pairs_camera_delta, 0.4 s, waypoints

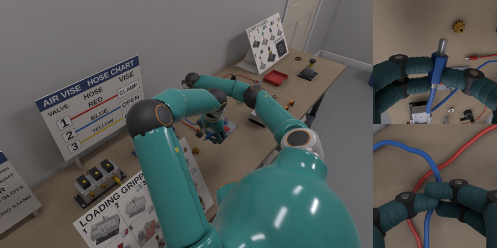R -24 -97 1359, -22 44 87, 94 -15 32, 0, tips 0 -5 130, 12 -1 129, -12 7 131. L 91 45 957, 3 50 87, -74 -57 35, 7, tips 0 14 130, 12 -10 130, -12 -10 131. Base. Camera 884, -1 -74 -67

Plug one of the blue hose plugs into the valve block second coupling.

R: position x=+15 y=-13 z=+8 rotation rx=+1.9 ry=-1.5 rz=-2.6 grip=+1 thumb thumb_x=+0 thumb_y=+9 thumb_z=-6 index index_x=+0 index_y=-4 index_z=-2 middle middle_x=+0 middle_y=-9 middle_z=-5 | L: position x=-5 y=-20 z=-6 rotation rx=+2.4 ry=+1.1 rz=+1.6 grip=-7 thumb thumb_x=+0 thumb_y=-14 thumb_z=-10 index index_x=+0 index_y=+13 index_z=-7 middle middle_x=+0 middle_y=+13 middle_z=-8 | base forward=+0 left=+0 turn_left=+0.0
